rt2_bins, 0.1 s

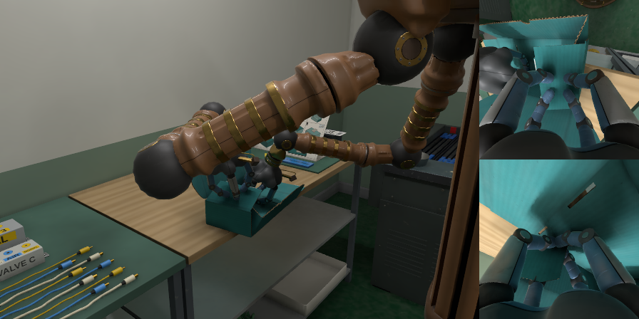R 666 -125 17, 46 11 -88, -9 99 8, 3, tips 0 -19 172, 11 -11 169, 0 4 174, -9 -5 178. L 599 46 131, 4 -35 -93, -77 58 -25, 34, tips 0 26 179, 28 0 179, 1 -28 179, -25 0 179. Base. Camera -147 939 642, 59 -73 -33, -78 -62 -1

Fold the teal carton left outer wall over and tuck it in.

0 128 128 128 128 128 128 255 128 128 128 128 128 128 128 128 128 128 128 128 128 129 128 128 128 128 196 128 127 128 128 128 128 128 128 128 128 128 128 128 128 128
